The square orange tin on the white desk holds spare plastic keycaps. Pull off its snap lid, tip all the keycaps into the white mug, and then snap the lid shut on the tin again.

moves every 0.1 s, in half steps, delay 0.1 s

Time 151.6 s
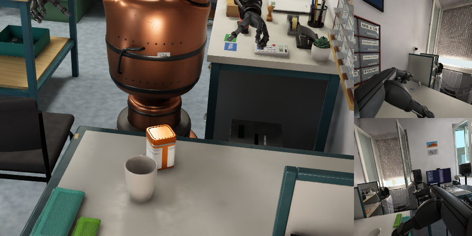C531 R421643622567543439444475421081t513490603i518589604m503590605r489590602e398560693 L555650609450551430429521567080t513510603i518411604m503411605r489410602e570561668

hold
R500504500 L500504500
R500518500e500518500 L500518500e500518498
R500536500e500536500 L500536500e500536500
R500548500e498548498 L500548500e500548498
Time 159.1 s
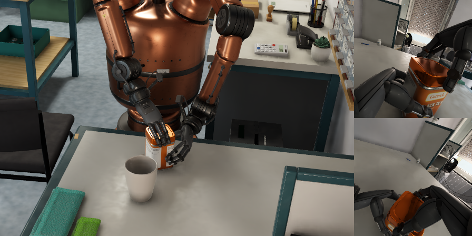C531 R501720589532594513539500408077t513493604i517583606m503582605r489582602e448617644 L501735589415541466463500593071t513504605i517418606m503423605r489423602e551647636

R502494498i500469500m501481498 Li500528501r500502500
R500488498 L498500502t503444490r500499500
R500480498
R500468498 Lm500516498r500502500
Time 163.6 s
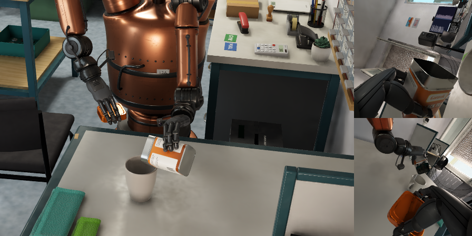C531 R464708598531594513539500408076t512494604i518583606m503582605r490583602e420602654 L507701540507560421540571558070t512505604i517420607m503424605r489424602e515629634

L478488512485500471500
L478490512485500471500
L475492514485500471500i499525501r500502500
L475492514485500471500
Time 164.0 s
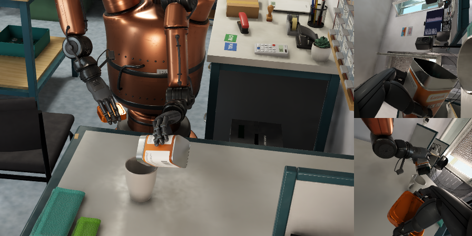C531 R464708598531594513539500408077t512493604i518583606m503582605r490582602e420602654 L502699542519547414556567549070t512505604i518420607m503424605r489424602e507630636

L475492514485500469500
L473494516483498467500
Rt502553494m501480499 L471496515483498469500
L473498514485500471500
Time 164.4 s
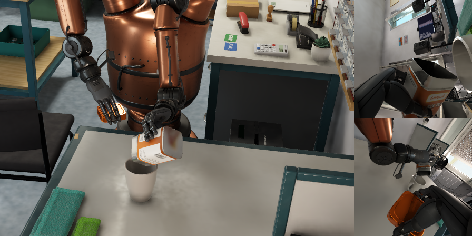C531 R464708598531594513539500408077t512493604i518583606m503582605r490582602e420602654 L497697545529531409571557542070t512505604i517419607m503424605r489424602e500633639

L480498513488500476500
L486498510491500482500
L491498507494500489500
L495498503497500493500
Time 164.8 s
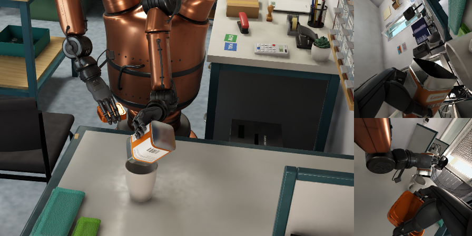C531 R464708598531594513539500408077t512493604i518583606m504582605r490582602e420602654 L493697547533517407580547537070t513505604i517419607m503424605r489424602e495636641

L498498502498500498500
hold
hold
L506498499503500507500
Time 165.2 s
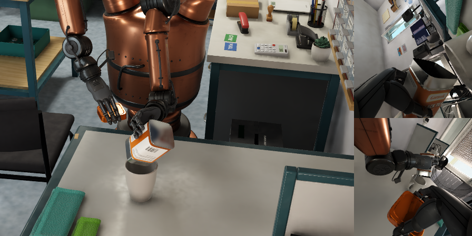C531 R464708598531594513539500408077t512493604i518583606m504582605r490582602e420602654 L492696547534514407582545536070t513505604i517419607m503424605r489424602e495637642

L513498494507500515500
L520500489512500524500
L529500487517500533500
L537502484523500543500e535476484
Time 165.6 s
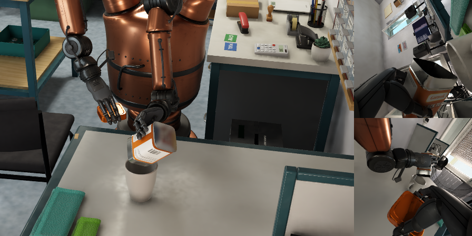C531 R464708598531594513539500408077t512493604i518583606m504582605r490582602e420602654 L494697546532523408576551539070t513505604i517419607m503424605r489424602e497635640

L544502479526502551500e546476481
L544504477527502555500
L544506477529500558500
L540512480529500558500
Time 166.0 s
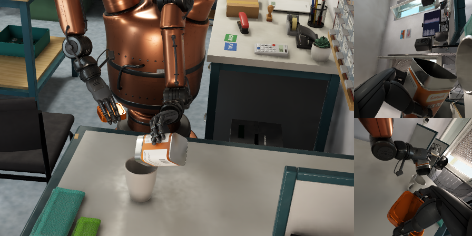C531 R464708598531594513539500408077t512493604i518583606m504582605r490582602e420602654 L503699542518549415555567550070t513505604i517420607m503424605r489424602e507630636

L535512484527500555500
L529512487524500547500
L522512490520502538500
L515510494513500529500
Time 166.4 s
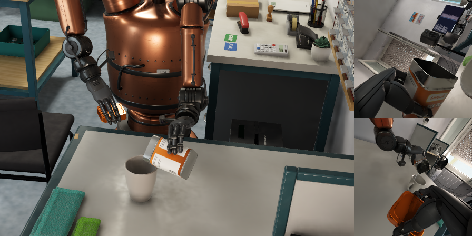C531 R464708598531594513539500408077t512493604i518583606m504582605r490582602e420602654 L510703538495568427526571565070t512505604i517420607m503424605r489424602e520629633

Rt503552494r500488501 L511506498509500518500
L504500499505500509500
L502498500
hold
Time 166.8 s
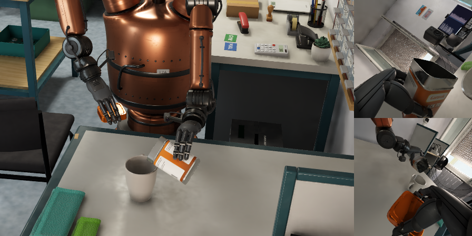C531 R464708598531594513539500408077t514493604i517582606m503582606r489582602e420602654 L512705537484572433515569571070t512505604i517420607m503424605r489424602e525630633

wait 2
Li500524501r500503500
Rt499552494i499468500
L500496502
Lt503444490r500502500
hold
